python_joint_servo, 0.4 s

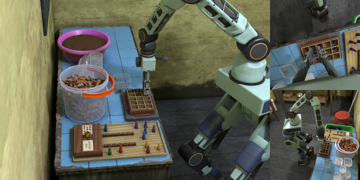R joints 20 45 -36 115 45 36 -65, 317 -331 86, 0 1 -100, 37 93 1, 20. Torso joints 265. Base. Camera 1174 1014 1109, -43 -72 -54, -87 49 3
arm.servo_j([0.347, 0.777, -0.627, 2.001, 0.787, 0.627, -1.133])
arm.gripper.move(0.020)
torso.move(0.265)
base.move(0.000, 0.000, 0.000)

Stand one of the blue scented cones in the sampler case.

arm.servo_j([0.131, 0.744, -0.638, 2.065, 0.803, 0.602, -0.964])
torso.move(0.263)
